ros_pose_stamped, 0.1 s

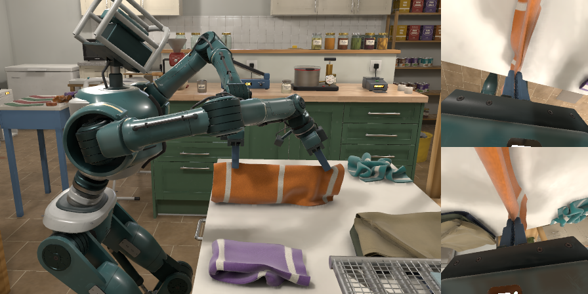R 643 -9 927, 53 5 -85, -1 100 5, 4. L 376 -9 930, -1 6 -100, 1 -100 -6, 4. Base. Camera 392 -1148 1312, -5 96 -28, 100 5 0
right_pose: {position: {x: 0.6427, y: -0.0095, z: 0.9266}, orientation: {x: 0.004, y: 0.961, z: 0.025, w: 0.274}}
right_gripper: {position: 0.0039}
left_pose: {position: {x: 0.3756, y: -0.0093, z: 0.9298}, orientation: {x: -1.000, y: -0.004, z: 0.004, w: 0.028}}
left_gripper: {position: 0.0040}
base: {forward: 0.0000, left: 0.0000, turn_left: 0.000}

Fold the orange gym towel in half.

right_pose: {position: {x: 0.6434, y: -0.0228, z: 0.9186}, orientation: {x: 0.009, y: 0.961, z: 0.041, w: 0.273}}
right_gripper: {position: 0.0015}
left_pose: {position: {x: 0.3762, y: -0.0227, z: 0.9228}, orientation: {x: -0.999, y: -0.005, z: 0.000, w: 0.046}}
left_gripper: {position: 0.0016}
